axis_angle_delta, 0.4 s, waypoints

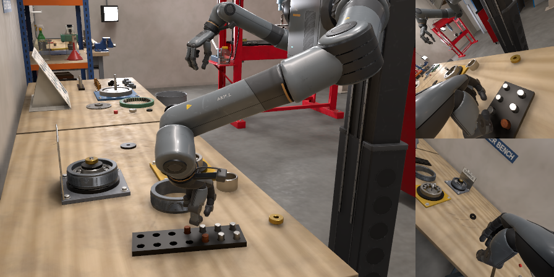R 356 -467 267, 0 -1 -100, 95 33 0, 17, tips 17 30 124, 25 63 125, 6 63 125, -13 40 67. L 460 325 40, -2 0 -100, 40 92 -1, 9, tips 17 -28 108, 26 -65 109, 6 -44 75, -13 -40 67. Camera 574 1158 492, -15 -94 -30, -99 15 0

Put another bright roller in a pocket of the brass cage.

right position: 0.0 0.0 0.0; gripper: 1.7; thumb: 0.1 0.0 0.0; index: 0.0 0.0 0.0; ring: 0.0 0.0 0.0
left position: 0.1 0.0 -1.1; rotation: -0.10 -0.90 -0.43 1.1; gripper: 0.9; thumb: 0.0 0.0 0.0; index: 0.0 0.0 0.0; middle: 0.0 0.0 0.0; ring: 0.0 0.0 -0.1
